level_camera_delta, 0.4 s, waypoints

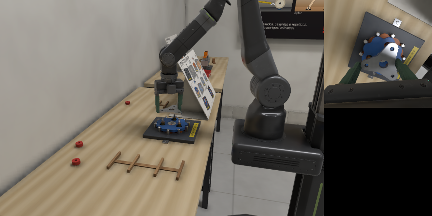R 26 392 1031, -1 100 1, 97 0 24, 83. Base. Camera 494, 0 35 94, 100 0 0

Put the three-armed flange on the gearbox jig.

R502516496499500500487 B500500500
